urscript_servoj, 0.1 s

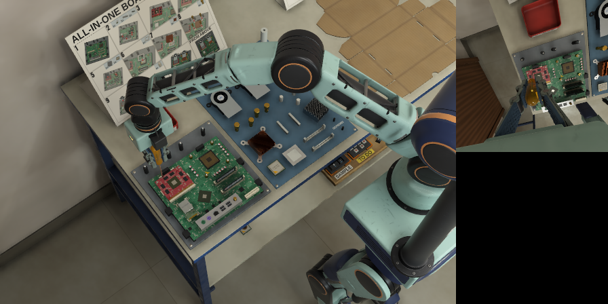R joints -32 55 17 69 -16 59 -128, 502 409 149, 0 0 -100, -3 -100 0, 18. Torso joints 430. Base. Camera -184 678 1521, 38 -27 -88, -61 -80 -2
servoj([-0.5506, 0.9554, 0.2988, 1.1975, -0.2873, 1.0296, -2.2331])
rq_move(221)
set_torso([0.430])
set_base([0.000, 0.000, 0.0000])

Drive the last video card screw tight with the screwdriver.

servoj([-0.5163, 0.9843, 0.3845, 1.1675, -0.3617, 1.0524, -2.5474])
rq_move(255)
set_base([0.000, 0.000, -0.0001])
